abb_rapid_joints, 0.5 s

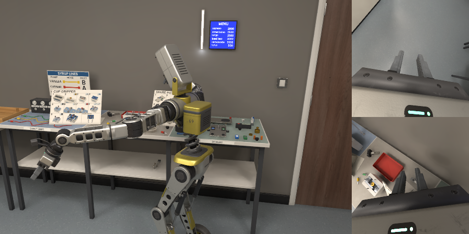R joints 78 63 -31 67 -127 87 7, 551 -588 1185, 65 -24 -72, -34 -94 0, 24. L joints 76 105 -83 61 -82 48 -3, 286 815 1007, 47 41 -78, 67 -75 1, 34. Torso joints 416. Base. Camera -780 1404 1591, 50 -82 -29, -85 -53 1
T_ROB_R: MoveAbsJ [78.0,62.9,-31.1,66.8,-126.7,86.5,7.4], vmax, fine, tool0;
T_ROB_R: g_MoveTo 24.3;
T_ROB_L: MoveAbsJ [76.1,105.1,-82.7,61.1,-81.5,47.6,-3.0], vmax, fine, tool0;
T_ROB_L: g_MoveTo 34.3;
Set_torso [416.4];
Set_base [0.0,0.0,0.0];

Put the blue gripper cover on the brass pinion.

T_ROB_R: MoveAbsJ [78.0,62.9,-31.1,66.9,-126.7,86.6,7.4], vmax, fine, tool0;
T_ROB_L: MoveAbsJ [76.1,104.9,-82.5,60.9,-81.7,47.7,-3.0], vmax, fine, tool0;
Set_base [21.8,-3.5,-17.6];
